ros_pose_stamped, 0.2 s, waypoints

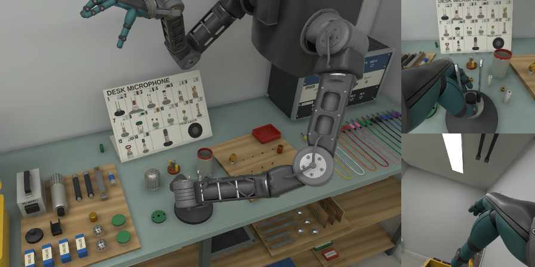R 583 -62 629, 76 30 -57, 61 -7 79, 96, tips 15 -12 123, 21 106 124, 4 106 125, -13 107 122. L 400 117 91, -48 -15 -86, -29 96 0, 35, tips 15 -22 124, 24 -72 125, 6 -72 125, -10 -40 66. Base. Camera 734 885 1009, -33 -71 -62, -91 41 2
right_pose: {position: {x: 0.5826, y: -0.0624, z: 0.6293}, orientation: {x: 0.600, y: 0.652, z: 0.418, w: 0.201}}
right_gripper: {position: 0.0960}
right_thumb: {thumb_x: 0.0150, thumb_y: -0.0121, thumb_z: 0.1231}
right_index: {index_x: 0.0211, index_y: 0.1057, index_z: 0.1242}
right_middle: {middle_x: 0.0040, middle_y: 0.1063, middle_z: 0.1253}
right_ring: {ring_x: -0.0125, ring_y: 0.1067, ring_z: 0.1216}
left_pose: {position: {x: 0.3995, y: 0.1171, z: 0.0913}, orientation: {x: 0.139, y: -0.955, z: 0.040, w: 0.257}}
left_gripper: {position: 0.0354}
left_thumb: {thumb_x: 0.0151, thumb_y: -0.0216, thumb_z: 0.1244}
left_index: {index_x: 0.0236, index_y: -0.0723, index_z: 0.1254}
left_middle: {middle_x: 0.0065, middle_y: -0.0719, middle_z: 0.1251}
left_ring: {ring_x: -0.0102, ring_y: -0.0398, ring_z: 0.0659}
base: {forward: 0.0000, left: 0.0000, turn_left: 0.000}

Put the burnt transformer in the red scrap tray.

right_pose: {position: {x: 0.5826, y: -0.0623, z: 0.6293}, orientation: {x: 0.599, y: 0.652, z: 0.418, w: 0.201}}
right_thumb: {thumb_x: 0.0149, thumb_y: -0.0120, thumb_z: 0.1231}
left_pose: {position: {x: 0.4000, y: 0.1180, z: 0.0864}, orientation: {x: 0.140, y: -0.956, z: 0.039, w: 0.255}}
left_gripper: {position: 0.0356}
left_thumb: {thumb_x: 0.0151, thumb_y: -0.0215, thumb_z: 0.1244}
left_index: {index_x: 0.0234, index_y: -0.0727, index_z: 0.1254}
left_middle: {middle_x: 0.0065, middle_y: -0.0713, middle_z: 0.1251}
left_ring: {ring_x: -0.0102, ring_y: -0.0398, ring_z: 0.0658}
base: {forward: -0.0001, left: 0.0000, turn_left: 0.000}
